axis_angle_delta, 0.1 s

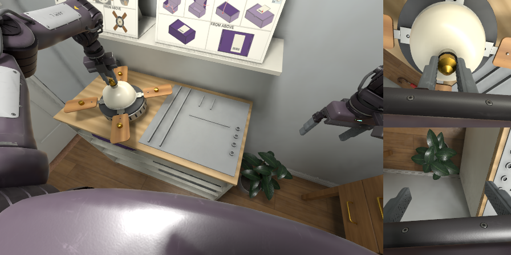R 434 -358 1092, 0 0 -100, 0 100 0, 110. L 602 477 1039, 0 0 -100, 49 -87 0, 26. Base. Head 10 57. Camera 125 12 1498, 53 10 -84, 18 -98 0

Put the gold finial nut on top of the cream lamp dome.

right position: 0.0 0.0 0.0
left position: 0.0 0.0 0.0; rotation: -0.52 -0.85 0.13 0.1; gripper: 3.7
base: 0.0 0.0 0.0
